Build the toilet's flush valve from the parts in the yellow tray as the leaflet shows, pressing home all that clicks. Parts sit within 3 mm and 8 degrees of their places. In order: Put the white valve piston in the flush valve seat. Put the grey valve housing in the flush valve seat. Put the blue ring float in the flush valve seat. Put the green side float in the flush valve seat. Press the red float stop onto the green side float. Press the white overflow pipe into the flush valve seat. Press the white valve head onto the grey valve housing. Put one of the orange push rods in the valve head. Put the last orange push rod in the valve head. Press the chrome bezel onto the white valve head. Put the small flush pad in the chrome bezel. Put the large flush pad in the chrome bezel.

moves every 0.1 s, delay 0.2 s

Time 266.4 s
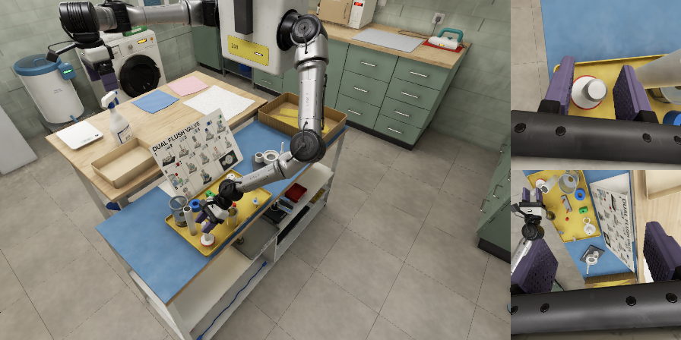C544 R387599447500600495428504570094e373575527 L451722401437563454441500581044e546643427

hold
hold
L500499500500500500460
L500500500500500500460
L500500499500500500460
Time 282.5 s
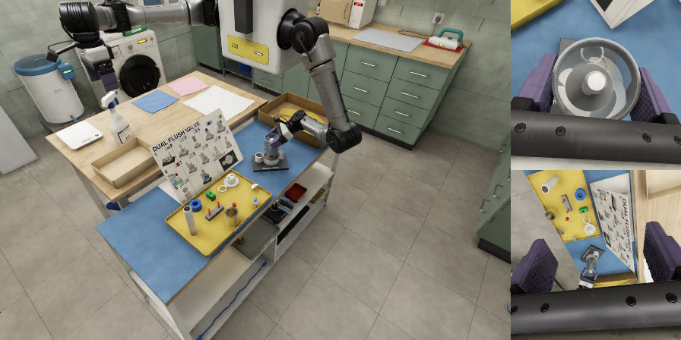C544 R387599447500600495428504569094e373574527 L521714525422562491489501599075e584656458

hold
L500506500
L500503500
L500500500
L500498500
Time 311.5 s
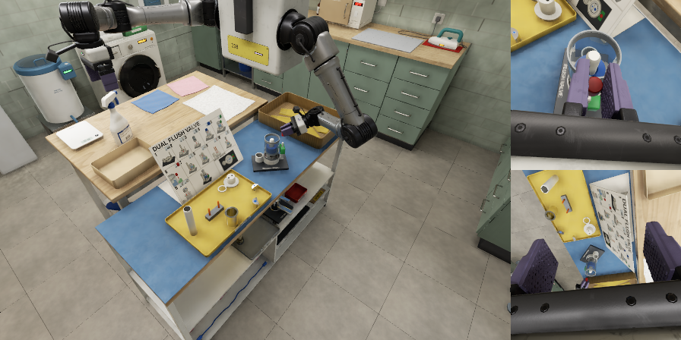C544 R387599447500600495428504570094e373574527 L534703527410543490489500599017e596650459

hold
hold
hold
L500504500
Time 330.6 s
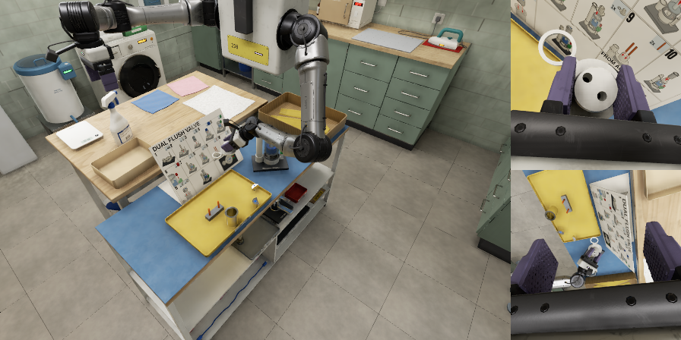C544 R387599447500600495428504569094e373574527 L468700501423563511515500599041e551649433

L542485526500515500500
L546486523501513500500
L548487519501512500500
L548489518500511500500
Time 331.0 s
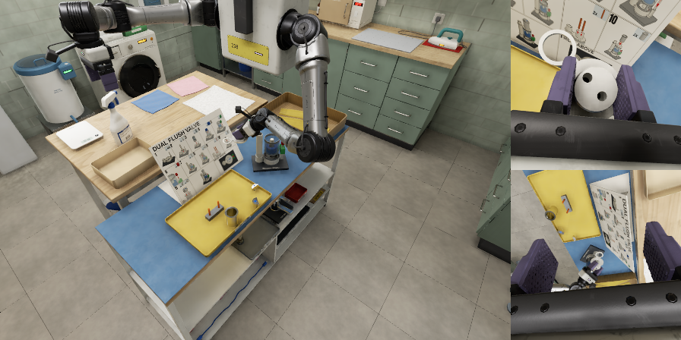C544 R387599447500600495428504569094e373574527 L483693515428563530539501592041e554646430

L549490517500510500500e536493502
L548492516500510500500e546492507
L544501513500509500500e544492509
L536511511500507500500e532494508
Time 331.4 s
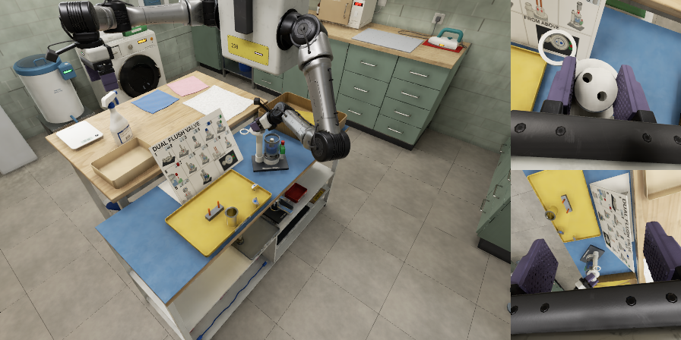C544 R387599447500600495428504569094e373574527 L504687523434563542554500584041e567643430

L521517506500504500500
L508518502
L501512500
L500504500
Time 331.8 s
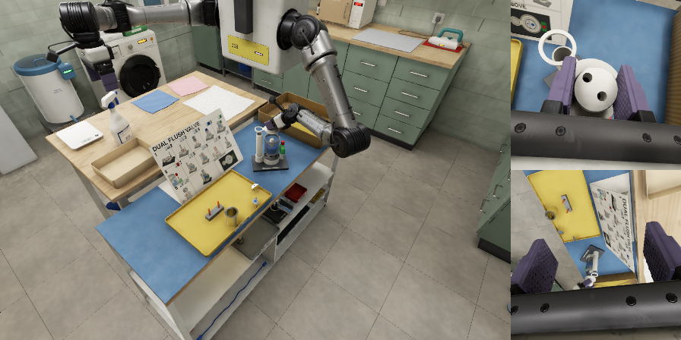C544 R387599447500600495428504569094e373574527 L519691528439563548562500578041e581641434

hold
hold
L500503500500501499500
L500507500
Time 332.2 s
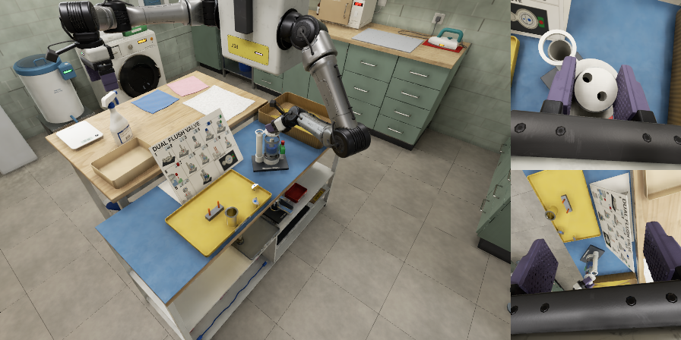C544 R387599447500600495428504569094e373574527 L520694528439563548562500578041e581641434

L500511500501501500500
L500513501
L500513500500500500500
L500512500
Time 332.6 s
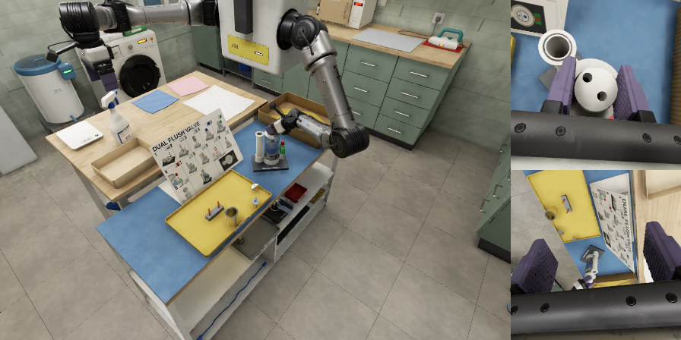C544 R387599447500600495428504569094e373574527 L520697528440563550563499577041e581642434

L500510500
L500509500
L500509500
L500510499
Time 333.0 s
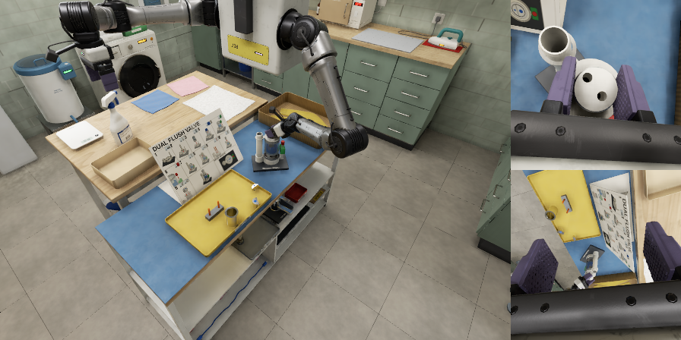C544 R387599447500600495428504569094e373574527 L520702528440563550563499577041e580644436

L500511499
hold
hold
L500507500
L500503500
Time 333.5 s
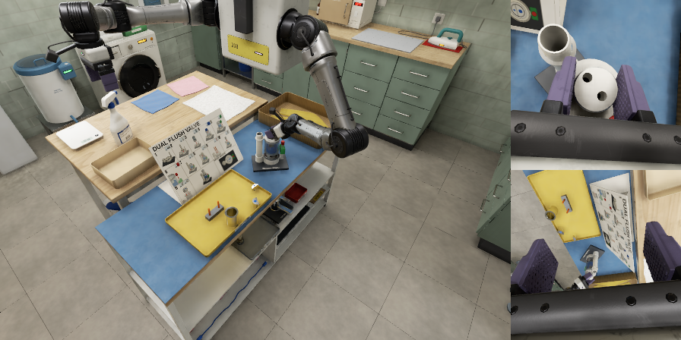C544 R387599447500600495428504569094e373574527 L520703528440562550563499577041e581644437

L500500500
L500497500
hold
hold
hold
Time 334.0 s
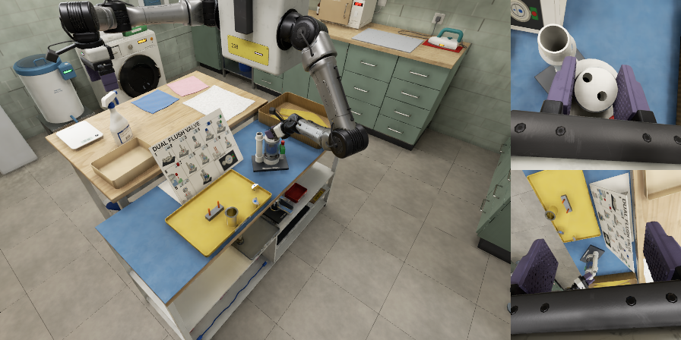C544 R387599447500600495428504570094e373574527 L520703528440562550563500577041e581644436

R498510506498501503500 L500498500
R496521514496503506500 L500499500500500499511
R493532521494504509500
R491538525493505511500 L500498500
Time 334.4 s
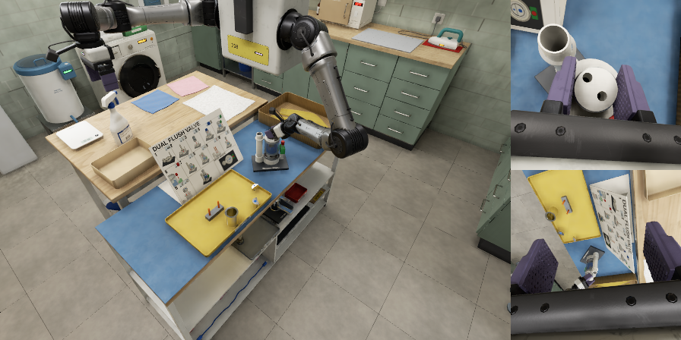C544 R387600448498600493428503570094e373575529 L520703528440563550563499577041e581644437

R491542528492506512500 L500491500
R490542529492506513500 L500482500
R490543530492505513500 L501475498
R491543530492505512500 L501469499
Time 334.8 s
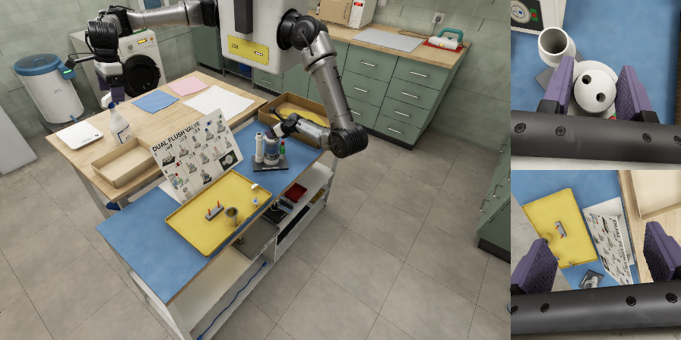C544 R383616458482597484434500575094e367584543 L519701528440562550563499577049e580643436

R491542530492506512500 L500466500
R490542529491506513500 L500467500
R490542529491505513500 L500473500
R491542530492505513500 L500481500
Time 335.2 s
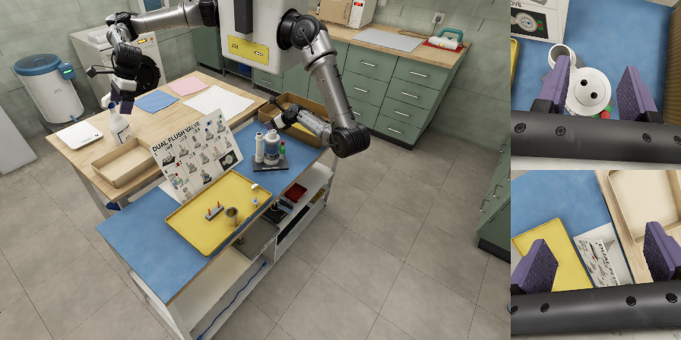C544 R379635472462589474441498580094e365593559 L520688528440563550563499577052e580640432

R491541530492506513500 L500490500
R491541530491506513500
R491540529492506513500e507520520
R492537528493505512500e507517517
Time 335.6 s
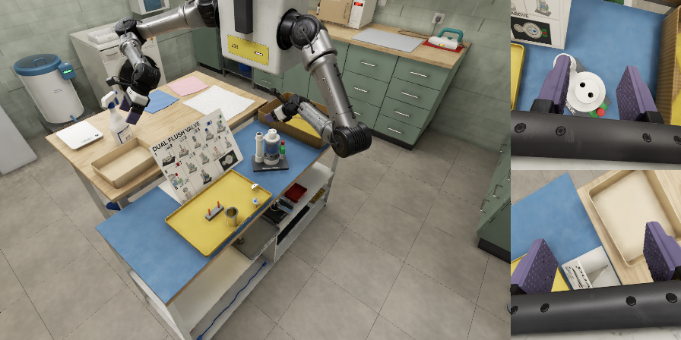C544 R375653484443576467448498585094e366603572 L520679528441563550563499577052e580638431

R494529521494504510500e506515513
R495521516495503507500e505511509
R497511508
hold
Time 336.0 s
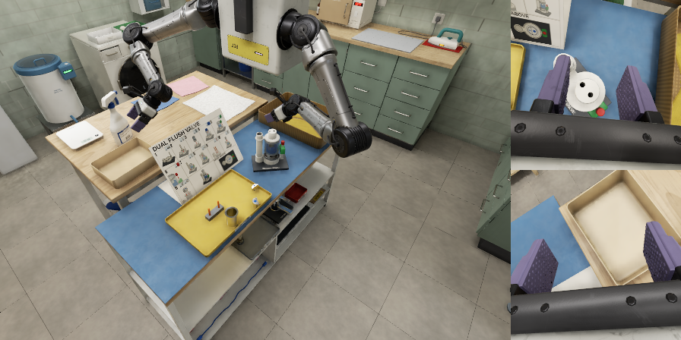C544 R371669496429561465455499589094e369611580 L520679528440563550563499577052e580638431

R500501500
hold
hold
hold
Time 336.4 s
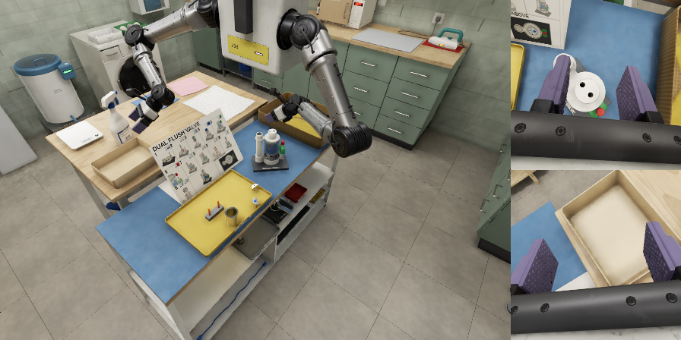C544 R371672498427558464456500590094e370612581 L520679528440563550563499577052e580638431

R500499500500500501500 B500500501
B501500505
R500500500500500500500 B504500510
B506500516
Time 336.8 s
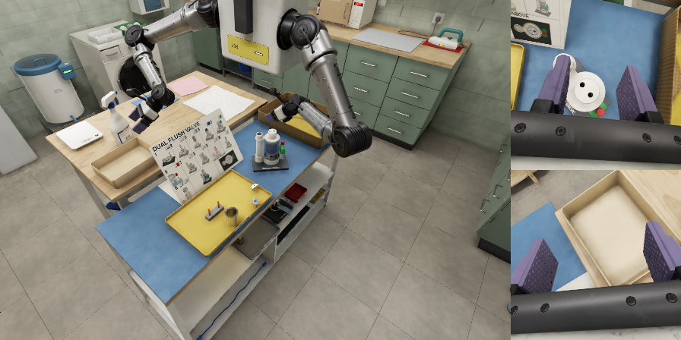C544 R371672498426557464456500590094e370612581 L520679528440563550563499578052e581638431

B508500521
B511499526
B513499531
B515499536
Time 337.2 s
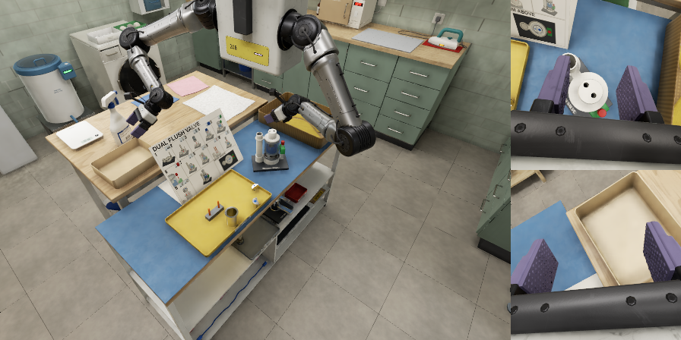C544 R372672488428557460451500587094e366612572 L519679526438563546559499581052e584638432

B518498541
B521498546
B524497550
L500500499 B527494554
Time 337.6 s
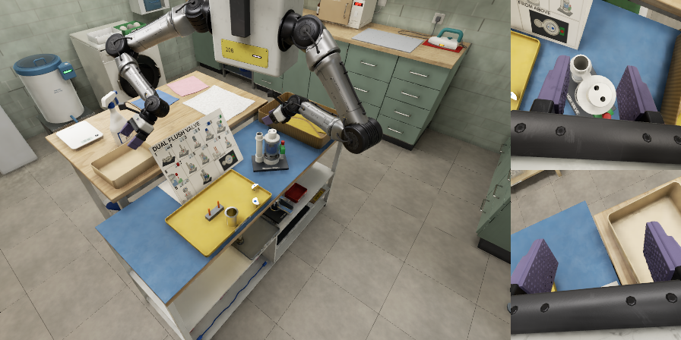C544 R373672468434557452442500581094e359612552 L515679522433563539549499587052e591638436

B531492559
B534491563
B536488566
B538485569
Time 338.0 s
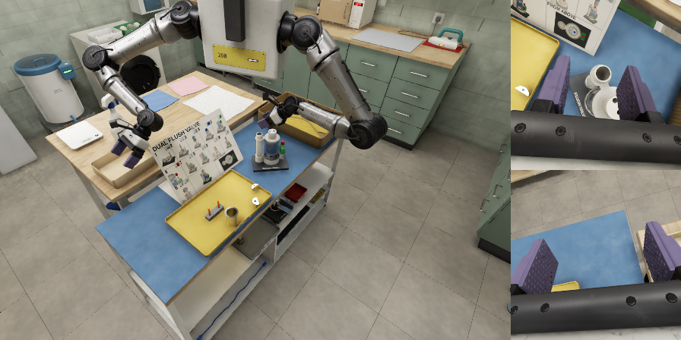C544 R378672437443557441429500570094e350612519 L508679515427563527534499594052e598638443

R499500501 B541482572
B543478575
B544474577
B545470579
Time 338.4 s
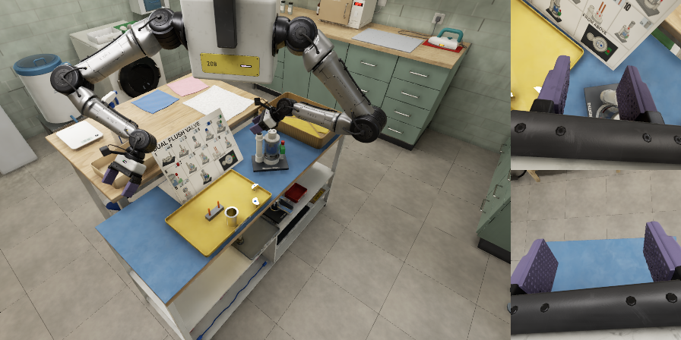C544 R388672400457557430415500553094e343612475 L498679504423563510513499599052e601638452

B545465581
B545461583
B544458584
B541454585
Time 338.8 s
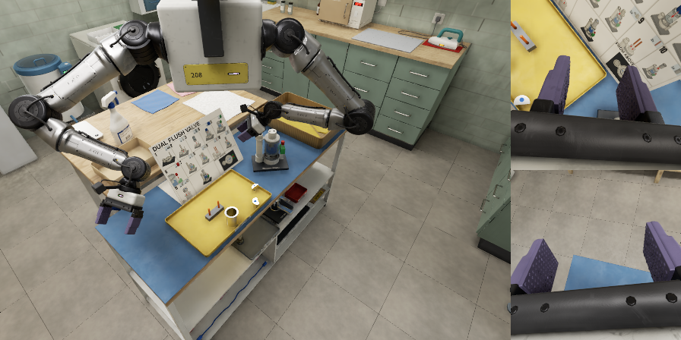C544 R401672361475557422405500531094e341612424 L483679489423563491488499599052e596638464

B538451586
B536448585
B532446585
B528445585
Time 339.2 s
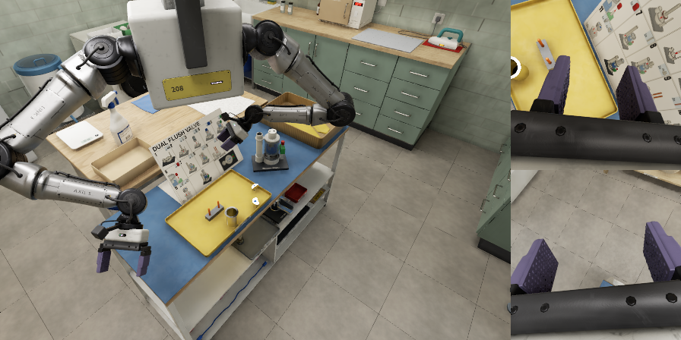C544 R419672328496557418400500505094e346612373 L465679473428563472463499593052e582638477

B524445584
B519444582
B515445581
B512447579
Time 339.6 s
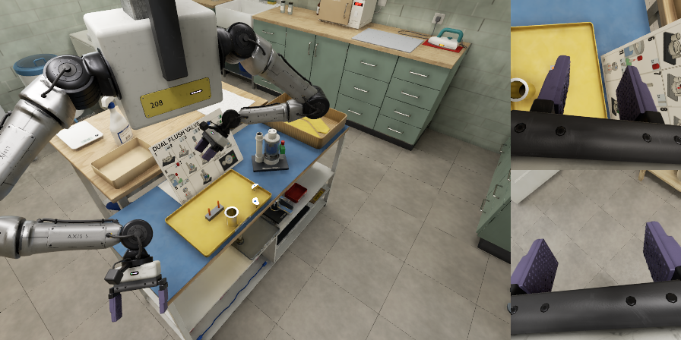C544 R439672304517557420402500479094e357612328 L447679456437563454440499580052e559638490

B508450577
B504453574
B501455572
B499458568
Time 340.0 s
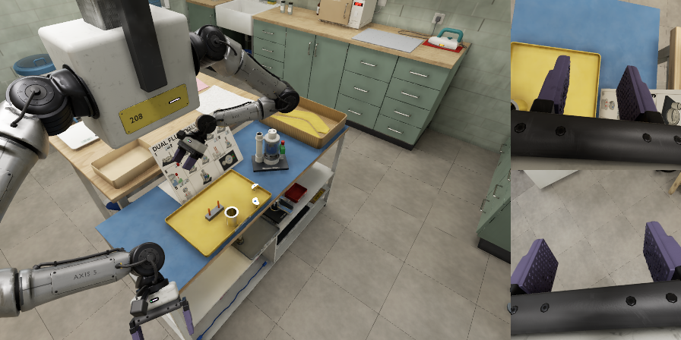C544 R458672292535557426410500457094e374612295 L429679441450563441423499564052e530638500

B497462565
B496466562
B495470558
B493473553
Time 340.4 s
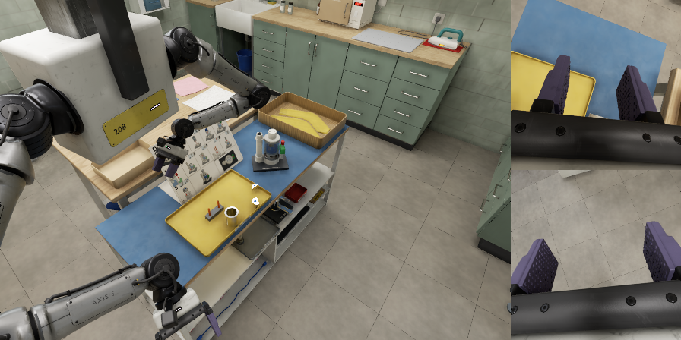C544 R474672290550557435421500439094e392612274 L415679430463563432411499546052e501638508

B493477549
B494480545
B494483540
B494485535
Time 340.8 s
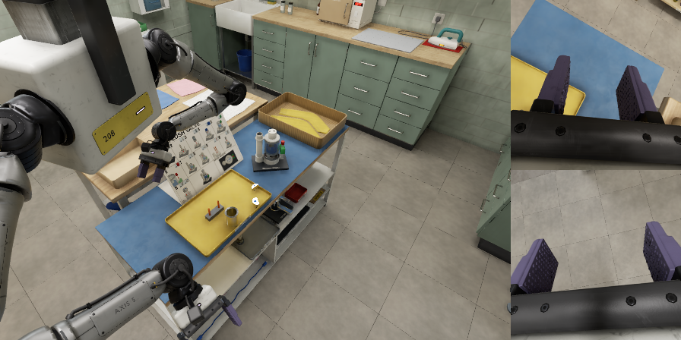C544 R486672294560557444431500427094e408612264 L405679422475563427405499532052e477638513

B495488530
B496491525
B496493520
B497495514
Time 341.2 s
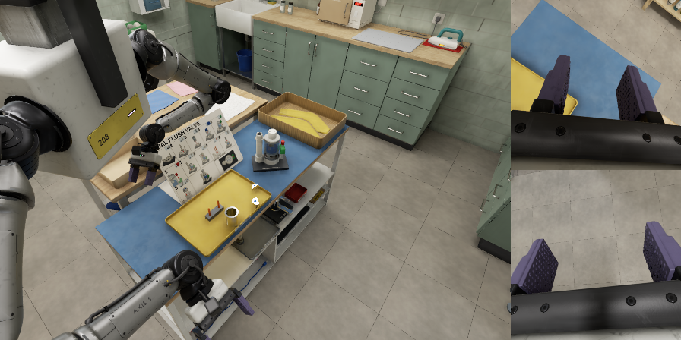C544 R493672298565557450439500421094e419612260 L400679418482563424402499522052e461638516

B499497509
hold
hold
hold
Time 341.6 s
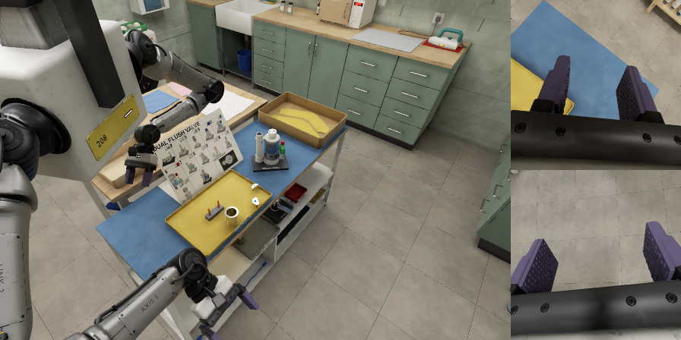C544 R496672300567557453442500418094e424612260 L398679417485563424402499518052e454638517

hold
hold
hold
L500505499500496500500
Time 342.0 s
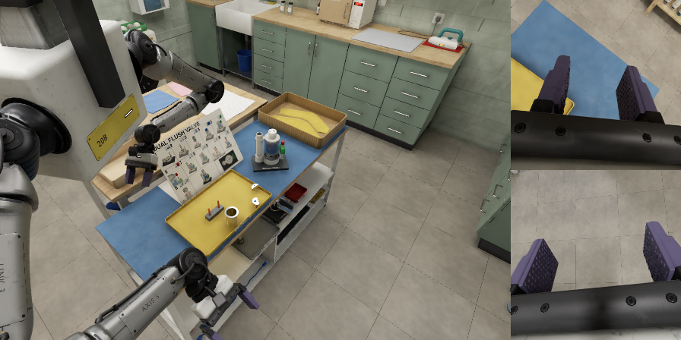C544 R496672301567557453442500418094e424612260 L398679417485563424402499518052e454638517

L499510498500492500500
L498516498500488500500
L498520497500484500500
L500522498500482500500
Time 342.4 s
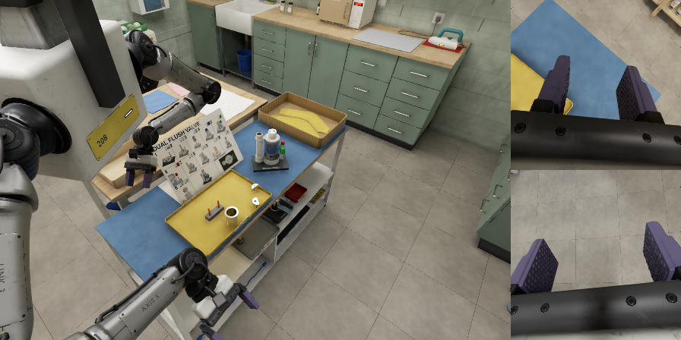C544 R496672301567557453442500418094e424612260 L398682416491563423401499510052e450640517

L503522499500482500500
L507523500500481499500
L510523501500481499500
L513523503501482500500
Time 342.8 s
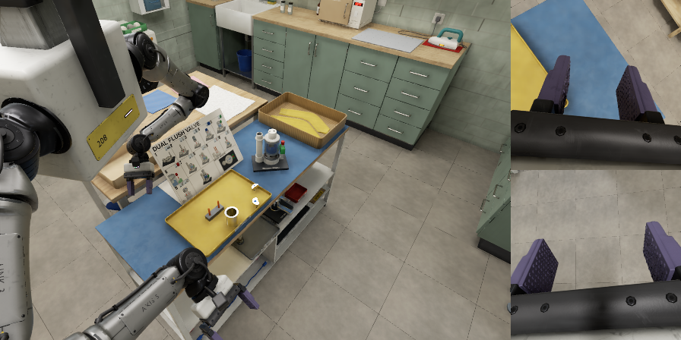C544 R496672301567557453442500418094e424612260 L399692415512563423401499484052e437645519

L518523504501482500500
L524523505500482500500
L528523507500482500500e496504496
L534523510500481500500e500503497
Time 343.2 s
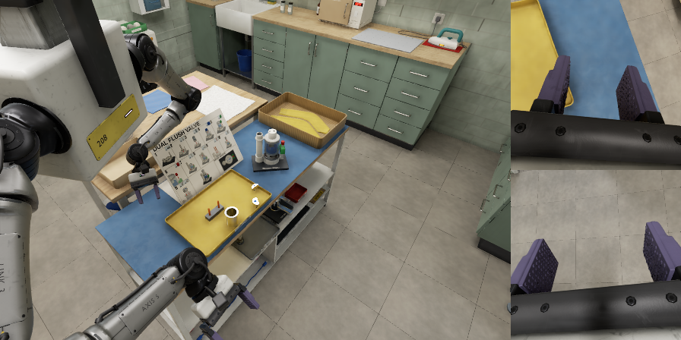C544 R496672301567557453442500418094e424612260 L405702417533563430410499457052e428648518

L539522512500481499496e502502498
L543522513501482499500
L546523514501482500487
L548522515500482500500
